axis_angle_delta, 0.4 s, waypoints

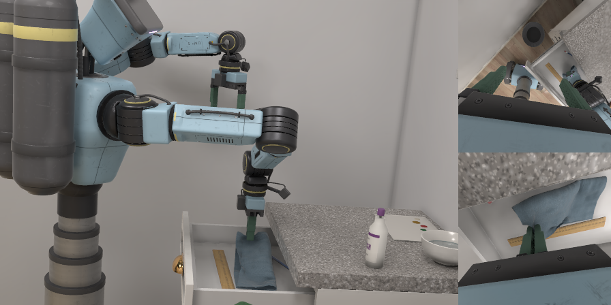R 395 -263 763, 0 0 -100, -60 -80 0, 3. L 486 -20 1072, 0 0 -100, 0 -100 0, 110. Camera -844 -1512 1380, 66 72 -21, 75 -66 8

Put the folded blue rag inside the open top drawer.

right position: 2.2 3.1 -3.7; rotation: 0.36 -0.86 -0.36 0.3; gripper: 0.0
left position: 0.0 0.0 0.0
